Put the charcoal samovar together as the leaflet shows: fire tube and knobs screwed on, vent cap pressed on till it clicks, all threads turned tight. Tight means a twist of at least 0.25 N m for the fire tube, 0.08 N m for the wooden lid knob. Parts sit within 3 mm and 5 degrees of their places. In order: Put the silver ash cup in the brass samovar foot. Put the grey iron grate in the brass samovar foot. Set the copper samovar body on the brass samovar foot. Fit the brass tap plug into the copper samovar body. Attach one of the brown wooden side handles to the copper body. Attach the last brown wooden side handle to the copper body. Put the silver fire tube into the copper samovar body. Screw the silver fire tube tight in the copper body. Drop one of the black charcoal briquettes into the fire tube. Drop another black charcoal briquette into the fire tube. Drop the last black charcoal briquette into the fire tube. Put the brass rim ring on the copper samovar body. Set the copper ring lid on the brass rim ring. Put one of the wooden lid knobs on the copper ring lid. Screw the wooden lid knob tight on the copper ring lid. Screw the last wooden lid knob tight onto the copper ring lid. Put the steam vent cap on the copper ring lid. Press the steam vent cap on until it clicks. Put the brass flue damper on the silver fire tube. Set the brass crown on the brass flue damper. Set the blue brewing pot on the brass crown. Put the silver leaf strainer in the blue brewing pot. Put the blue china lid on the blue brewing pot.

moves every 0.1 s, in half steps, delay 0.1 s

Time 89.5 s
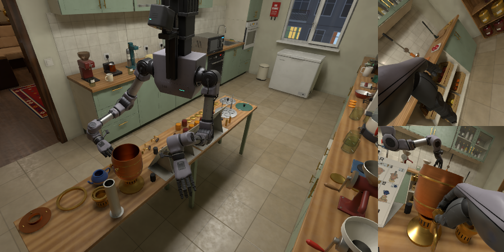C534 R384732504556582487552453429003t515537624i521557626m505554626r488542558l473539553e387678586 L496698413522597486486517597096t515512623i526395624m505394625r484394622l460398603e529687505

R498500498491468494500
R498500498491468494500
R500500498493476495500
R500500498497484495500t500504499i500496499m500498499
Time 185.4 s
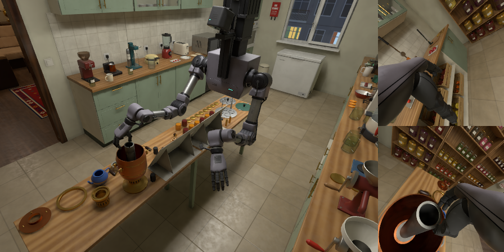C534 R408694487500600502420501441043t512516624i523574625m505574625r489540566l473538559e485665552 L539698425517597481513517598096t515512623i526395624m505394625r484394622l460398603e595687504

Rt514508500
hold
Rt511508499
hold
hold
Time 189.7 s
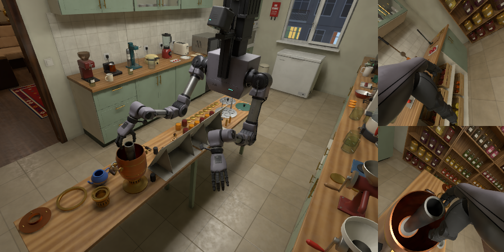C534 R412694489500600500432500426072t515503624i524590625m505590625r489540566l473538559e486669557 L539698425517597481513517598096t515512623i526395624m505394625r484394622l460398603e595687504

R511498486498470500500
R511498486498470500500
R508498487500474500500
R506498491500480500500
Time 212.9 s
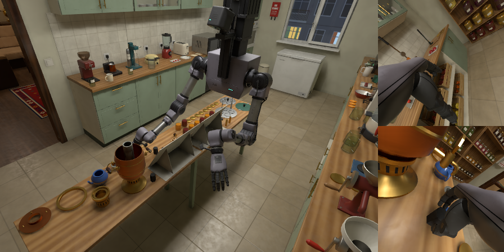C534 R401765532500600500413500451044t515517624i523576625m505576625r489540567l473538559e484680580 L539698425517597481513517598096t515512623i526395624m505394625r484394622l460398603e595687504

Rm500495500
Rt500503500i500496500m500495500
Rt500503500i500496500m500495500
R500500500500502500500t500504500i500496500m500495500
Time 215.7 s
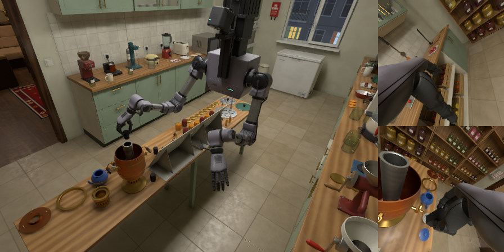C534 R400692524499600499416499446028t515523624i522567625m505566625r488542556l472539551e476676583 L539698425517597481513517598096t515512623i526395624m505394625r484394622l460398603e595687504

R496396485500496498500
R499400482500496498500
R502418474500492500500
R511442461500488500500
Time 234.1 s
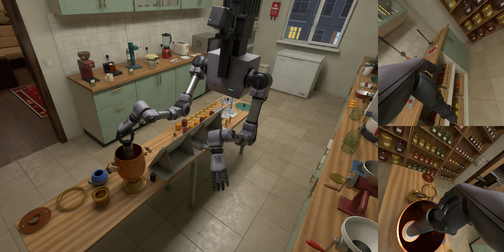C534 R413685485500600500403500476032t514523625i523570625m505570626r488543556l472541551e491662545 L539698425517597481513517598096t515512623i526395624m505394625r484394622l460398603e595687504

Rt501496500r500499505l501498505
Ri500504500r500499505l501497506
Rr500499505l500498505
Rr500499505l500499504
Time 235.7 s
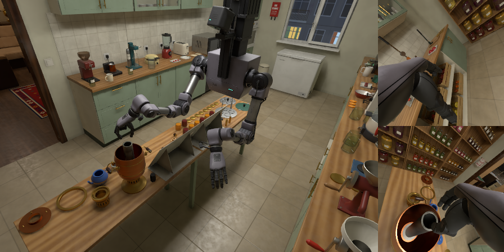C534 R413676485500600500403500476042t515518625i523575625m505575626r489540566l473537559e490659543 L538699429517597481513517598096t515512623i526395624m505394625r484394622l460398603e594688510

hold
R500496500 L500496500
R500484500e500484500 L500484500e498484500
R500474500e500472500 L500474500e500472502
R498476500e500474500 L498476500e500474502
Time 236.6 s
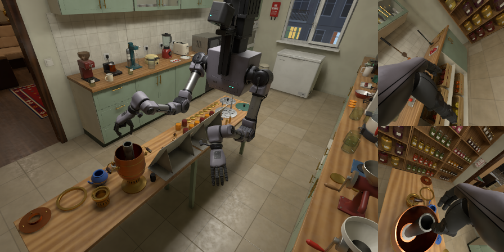C534 R413671485500600500403500476042t515518625i523575625m505575626r489540566l473537559e490655543 L538695429517597481513517598096t515512623i526395624m505394625r484394622l460398603e594683510

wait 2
B503504500
B508511500
B514519500
B520527500
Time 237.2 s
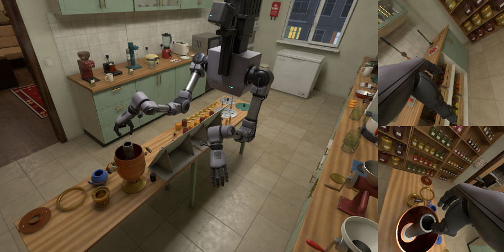C534 R414671482500600500403500476042t515518625i523575625m505575626r489540566l473537559e491655538 L539695426517597481513517598096t515512623i526395624m505394625r484394622l460398603e595683504

B525534500
B529540500
B533544500
B536549501
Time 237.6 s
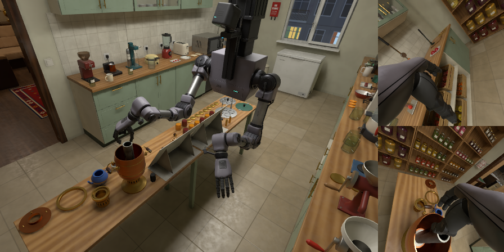C534 R418671463500600500403500476042t515518625i523575625m505575626r489540566l473537559e496655517 L543695407517597481513517598096t515512623i526395624m505394625r484394622l460398603e600683484

B538552501
B540553500
B540554500
B539554500
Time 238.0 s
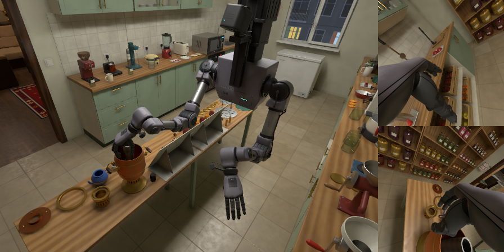C534 R425671434500600500403500476042t515518625i523575625m505575626r489540566l473537559e503655489 L550695379517597481513517598096t515512623i526395624m505394625r484394622l460398603e607683456

B539554500
B537550500
B534545501
B531541501
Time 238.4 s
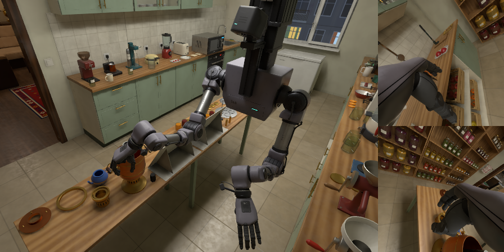C534 R432671407500600500403500476042t515518625i523575625m505575626r489540566l473537559e509655462 L557695351517597481513517598096t515512623i526395624m505394625r484394622l460398603e614683429

B525535500
B520528500
B515520500
B510513500
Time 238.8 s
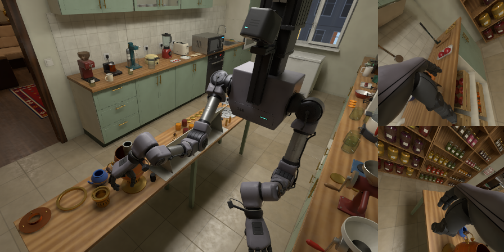C534 R436671389500600500403500476042t515518625i523575625m505575626r489540566l473537559e513655447 L562695334517597481512517598096t515512623i526395624m505394625r484394622l460398603e617683413

hold
hold
hold
hold
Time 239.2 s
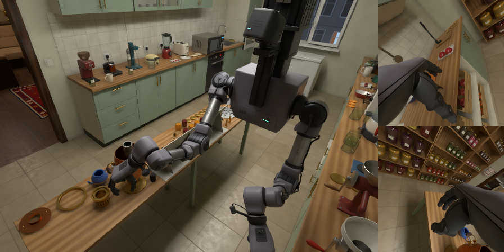C534 R436671387500600500403500476042t515518625i523575625m505575626r489540566l473537559e514655445 L562695332517597481512517598096t515512623i526395624m505394625r484394622l460398603e618683412

hold
hold
hold
R502502511500502500500t500497500i500503500m500503500
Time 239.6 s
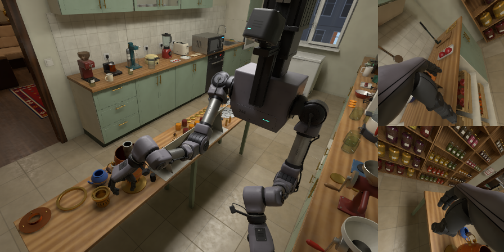C534 R436671387500600500403500476042t515518625i523575625m505575626r489540566l473537559e514655445 L562695332517597481512517598096t515512623i526395624m505394625r484394622l460398603e618683412

R505506527502506500500
R512512551502510500500
R516514570504514503500
R521520589506518503500
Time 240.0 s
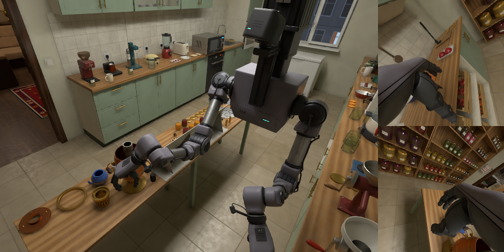C534 R439673397499600501401499483048t515516625i523578625m505578626r489540566l473537559e517661450 L562695331517597481512517598096t515512623i526395624m505394625r484394622l460398603e618683412

R522522597506520501500
R523522603506520501500
R523522603506520503500
R523522603506522503500
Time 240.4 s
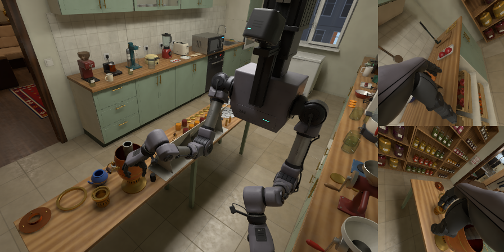C534 R444678419497600505400497498048t515515625i523578625m505578626r489540566l473537559e523672462 L562695331517597481512517598096t515512623i526395624m505394625r484394622l460398603e618683412

R523522603506522501500
R521522601506520501500
R523524599506522503500
R525528600505524505500
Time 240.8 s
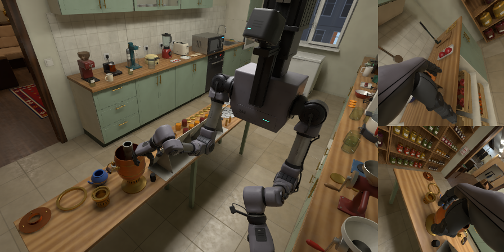C534 R448682438497600508401496512048t515515625i523578625m505578626r489540566l473537559e526678473 L562695331517597481512517598096t515512623i526395624m505394625r484394622l460398603e618683412

R525530600507526507500
R526532598507528509500
R527536592504530511500
R525546577504530511500
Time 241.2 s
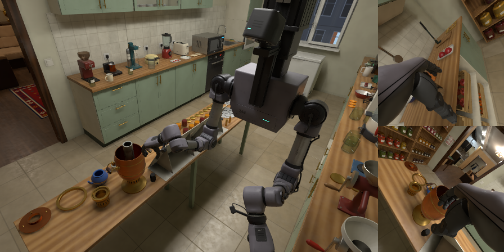C534 R454690462491599512407488534048t515515625i523578625m505578626r489540566l473537559e534686494 L562695331517597481512517598096t515512623i526395624m505394625r484394622l460398603e618683412

R522558563505532509500
R516574537503534505500
R511590516502534502500
R508598501500532500500
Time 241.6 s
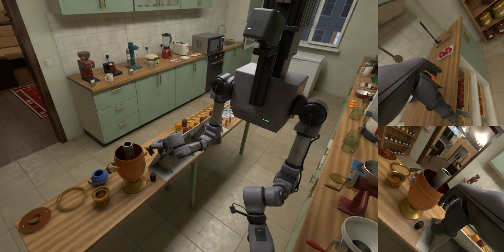C534 R458705472490598517419483555048t515515625i523578625m505578626r489540566l473537559e540687502 L562695331517597481512517598096t515512623i526395624m505394625r484394622l460398603e618683412

R507606497500532500500
R502604498500532500500
R500606500500530500500
R495600505500526500500
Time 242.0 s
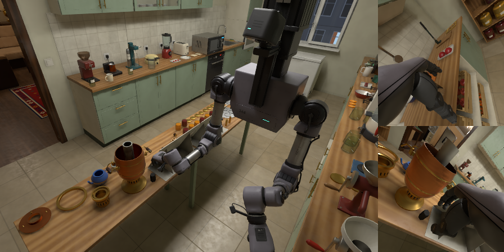C534 R459726472495598519432483571048t515515625i523578625m505578626r489540566l473537559e540687499 L562695331517597481512517598096t515512623i526395624m505394625r484394622l460398603e618683412

R494594511500526500500
R491584519498524500500
R486574524498522500500
R480560531500522500500
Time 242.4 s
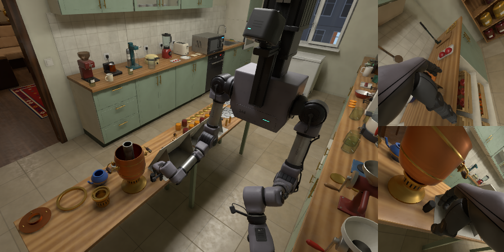C534 R457748476499598519449483584048t515515625i523578625m505578626r489540566l473537559e532685495 L562695331517597481512517598096t515512623i526395624m505394625r484394622l460398603e618683412

R475542536500522500500
R471526540500518500500
R470514542500516500500
R470508542500514500500
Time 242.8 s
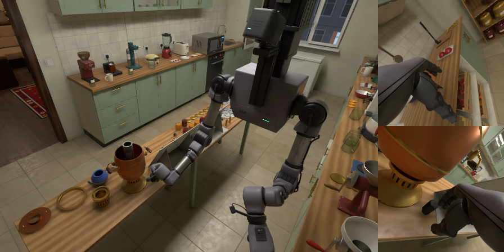C534 R451755484501598520462482591048t515515625i523578625m505578626r489540566l473537559e523683495 L562695331517597481512517598096t515512623i526395624m505394625r484394622l460398603e618683412

R473504538500510500500
R476500532500506500500
R479500527500504500500
R485500518
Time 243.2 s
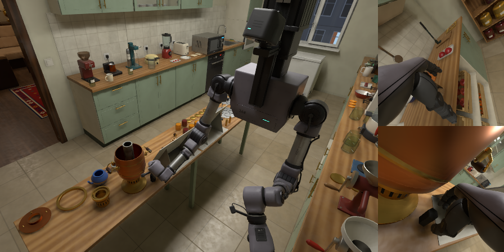C534 R445756492503598519467483593048t515515625i523578625m505578626r489540566l473537559e518682497 L562695331517597481512517598096t515512623i526395624m505394625r484394622l460398603e618683412

R492500511500502500500
R497500506
hold
hold
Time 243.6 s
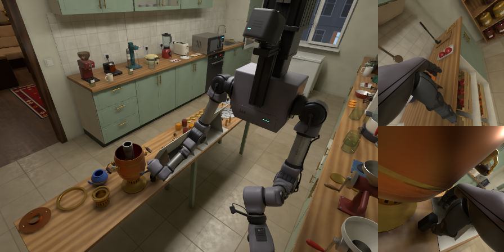C534 R444756493503598519468483593048t515515625i523578625m505578626r489540566l473537559e517682498 L562695331517597481512517598096t515512623i526395624m505394625r484394622l460398603e618683412

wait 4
R500504502
R500510502
R500518500
R500526498
R500530500
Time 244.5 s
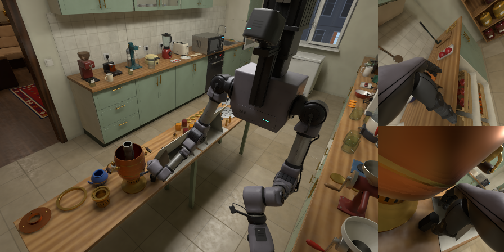C534 R444759493503598519468483593048t515515625i523578625m505578626r489540566l473537559e515681496 L562695331517597481512517598096t515512623i526395624m505394625r484394622l460398603e618683412

R500528500
R500522500500498500500
R500514500t500503500i500499500m500498500
Rt500506500i500495500m500494500
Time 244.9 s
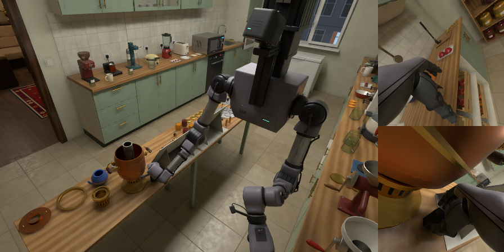C534 R444764493503598519468482593048t515515625i523578625m505578626r489540566l473537559e514680493 L562695331517597481512517598096t515512623i526395624m505394625r484394622l460398603e618683412

hold
Rt500505500i500495500m500494500
Rt500504500i500496500m500494500
Rt500504500i500496500m500494500
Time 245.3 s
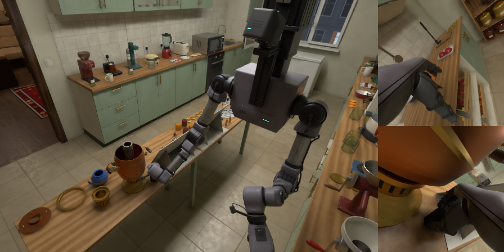C534 R444765493503598519467483593035t515522625i523573625m505571626r489540566l473537559e514680492 L562695331517597481512517598096t515512623i526395624m505394625r484394622l460398603e618683412

Rt500504500i500496500m500494500
Rt500500499i500496500m500499499
Ri500496500
Rt500505499i500499500m500496499
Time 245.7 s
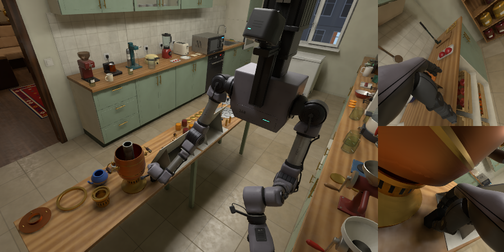C534 R444765494503598519467483593031t515522625i522568625m505568626r489540566l473537559e514680492 L562695331517597481512517598096t515512623i526395624m505394625r484394622l460398603e618683412

Rt501512498i500499499m500494498r500500499l500500499
Rt501517497i500496499m500492498r500500497l500500497
Rt501517496i500494498m500491497
Rt501515497r500500497
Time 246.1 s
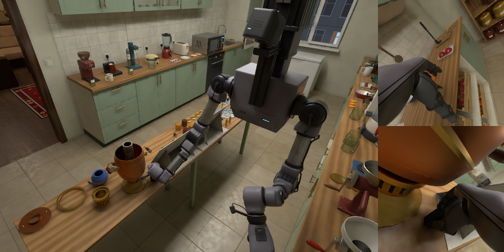C534 R444765493503598519467483593029t515524624i522569625m505567626r489540564l473537557e514680492 L562695331517597481512517598096t515512623i526395624m505394625r484394622l460398603e618683412

R500494500r500500497l500500498
R500486498l500500498
R500476498r500500497l500500498
R501470496r500501497l500501498
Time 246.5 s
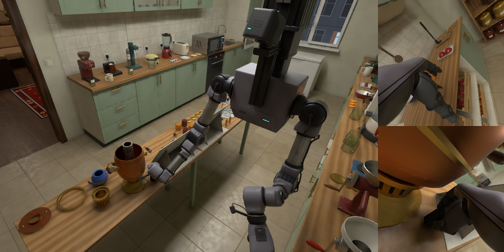C534 R444763493503598519467483593029t515524624i522568625m505567625r489540560l473537555e515681495 L562695331517597481512517598096t515512623i526395624m505394625r484394622l460398603e618683412

R506468489500500502500
R516470480500498502500
R526480466500494500500i500495499r500501498l500501498
R534488455500488498500
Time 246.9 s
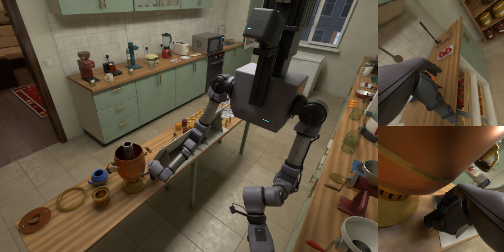C534 R447756490501598519466483593029t515524624i522568625m505567625r488541558l473538553e520683497 L562695332517597481512517598096t515512623i526395624m505394625r484394622l460398603e618683412

R535484449500484500500
R538474446500480500500
R535456449500474500500r500501500l500501499
R528436454500472500500
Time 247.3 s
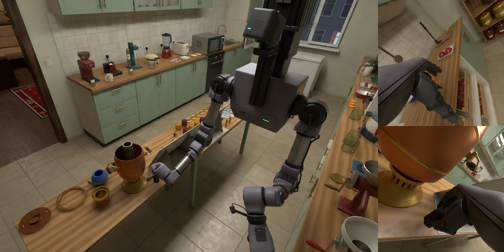C534 R455751479499598519454483587029t515524624i522568625m505567625r488542556l472539552e530685495 L562695331517597481512517598096t515512623i526395624m505394625r484394622l460398603e618683412

R520414467500472500500
R512400478500470500500
R506394487500470500500
R503392494500472500500
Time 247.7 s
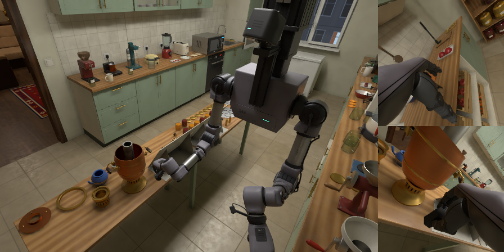C534 R458732472495598518436483575029t515524624i522568625m505567625r488543556l472540551e539686498 L562695331517597481512517598096t515512623i526395624m505394625r484394622l460398603e618683412

R498392500500470500500
R495392505500468500500
R488396508502468500500
R482400509502468500500
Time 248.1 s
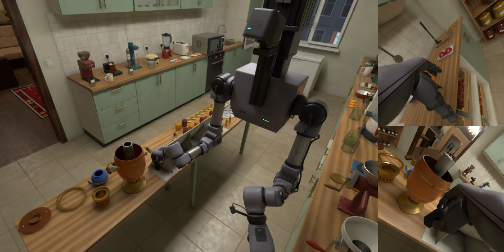C534 R458708472491598516420483558029t515524624i522568625m505567625r488543556l472540551e540687503 L562695331517597481512517598096t515512623i526395624m505394625r484394622l460398603e618683412

R468408511500472500500
R451418512500478500500
R431426514500484500500
R420436515500488500500
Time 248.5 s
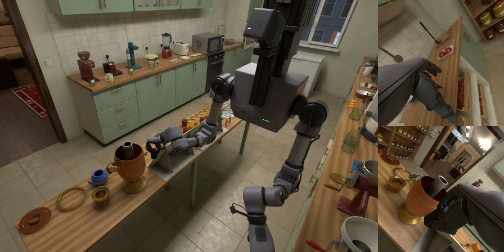C534 R449689474488598514411483541029t515524624i522568625m505567625r488543556l472540551e524684509 L562695331517597481512517598096t515512623i526395624m505394625r484394622l460398603e618683412

R416440516500490500500
R416442516500490500500
R413448520500490500500
R417462524502492500500
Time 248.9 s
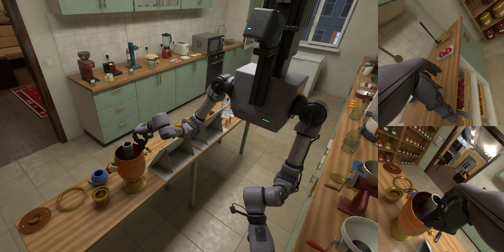C534 R431676478487598514407483534029t515524624i522568625m505567625r488543556l472540551e501673518 L562695331517597481512517598096t515512623i526395624m505394625r484394622l460398603e618683412

R426482528500492502500
R436498528500494502500
R455508523
R473510514500498502500
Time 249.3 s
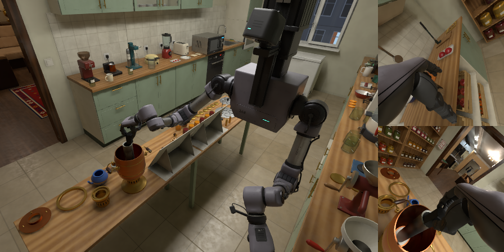C534 R415673484487598514406483529029t515524624i522568625m505567625r488543556l472540551e492664528 L562695332517597481512517598096t515512623i526395624m505394625r484394622l460398603e618683412

R488506508
hold
R500500500
hold
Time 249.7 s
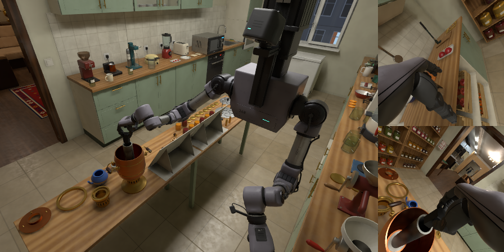C534 R413674485486598513406483528029t515524624i522568625m505567625r488543556l472540551e491663530 L562695331517597481512517598096t515512623i526395624m505394625r484394622l460398603e618683412

hold
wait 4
R500502500498500498500t500515496m500490496
R498508500499500496500
R498510500499500494500
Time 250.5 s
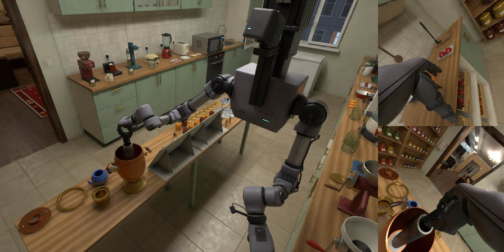C534 R413674485487598513406484528029t515524624i522568625m505567625r488543556l472540551e491663530 L562695331517597481512517598096t515512623i526395624m505394625r484394622l460398603e618683412

R498510500499500494500
R498510502499500494500
R498510502
R500510500
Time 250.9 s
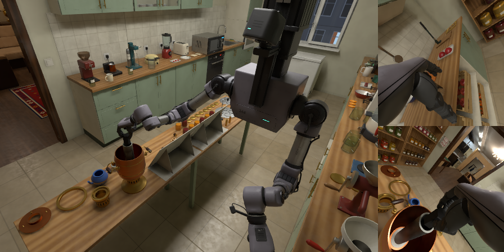C534 R413677485491599512405488529029t515524624i522568625m505567625r488543556l472540551e491662530 L562695331517597481512517598096t515512623i526395624m505394625r484394622l460398603e618683412

R502510498
R500510500
R500508500
R500508500
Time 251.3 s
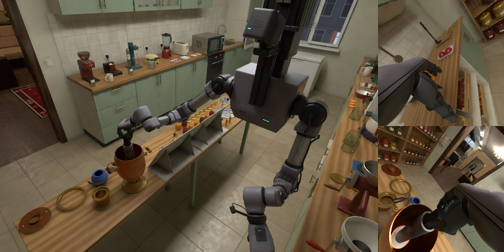C534 R413679485491599512405488529029t515524624i522568625m505567625r488543556l472540551e492663530 L562695331517597481512517598096t515512623i526395624m505394625r484394622l460398603e618683412

R500510500
R500510500
R500508500
R500508500
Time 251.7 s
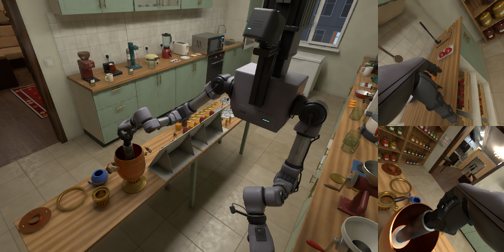C534 R413681485491599512405488529029t515524624i522568625m505567625r488543556l472540551e492664530 L562695331517597481512517598096t515512623i526395624m505394625r484394622l460398603e618683412

R500510500
R500510500
R500508500
R500508500
